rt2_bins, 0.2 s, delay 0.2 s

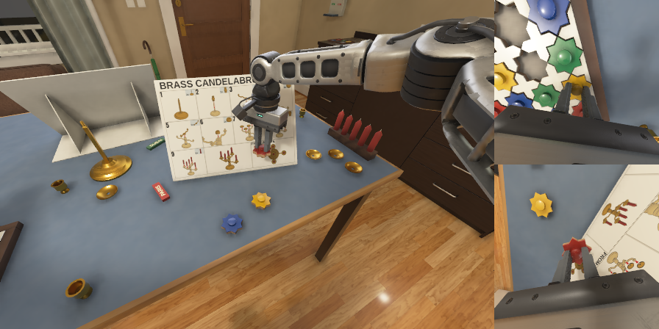R 556 -142 116, 0 0 -100, 72 69 0, 20. L 406 603 35, 0 0 -100, 97 -25 0, 20. Base. Camera 122 -15 448, 73 -13 -67, -18 -98 0

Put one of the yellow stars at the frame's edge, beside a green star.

0 128 128 128 128 128 128 255 128 128 128 128 128 128 176 128 128 128
